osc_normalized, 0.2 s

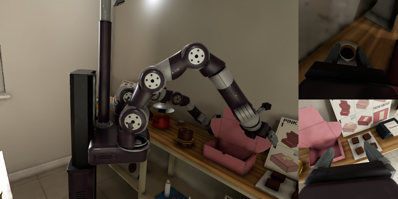R 615 -233 244, 76 26 -60, 33 -94 0, 94. L 768 184 39, 75 -41 -52, -48 -88 0, 51. Base. Camera -36 -832 543, 22 95 -23, 98 -21 7

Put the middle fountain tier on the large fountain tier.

[0.003, 0.001, -0.002, 0.000, 0.000, 0.000, -1.00, -0.080, 0.040, 0.161, 0.001, -0.003, 0.012, 0.13, 0.000, 0.000, 0.000]
